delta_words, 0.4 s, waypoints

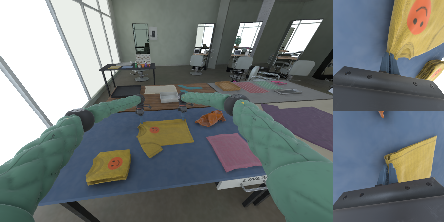R 156 638 820, 5 91 -42, 11 -42 -90, 5. L -221 639 774, 6 91 -42, 11 -42 -90, 3. Base. Head -7 33. Camera 1478, 0 56 83, 100 0 0

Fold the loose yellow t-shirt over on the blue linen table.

R left 3 down 12 away 28 tipaway 0 open 2 L left 4 down 13 away 28 tipaway 0 close 3 B500500500
